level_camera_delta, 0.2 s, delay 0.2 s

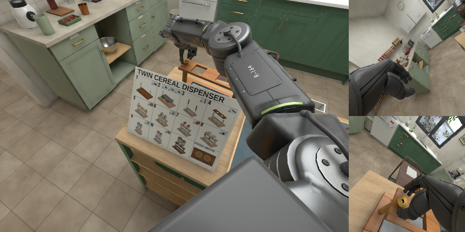R 57 442 693, 0 100 0, 68 0 73, 40, tips 13 13 104, 20 66 106, 5 66 105, -8 34 55, -18 33 50. L -556 182 184, -10 93 36, 1 36 -93, 16, tips 13 -25 105, 20 -53 105, 5 -54 106, -8 -34 55, -18 -33 50. Base. Head -33 52. Camera 637, 0 79 61, 100 0 0

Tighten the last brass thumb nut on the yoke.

R500495499500451500500t500499501i500500500m500501500r500500500l499500500 L499500500500500500501t500500500i500500500m500500500r500500500l500500500 B500500500
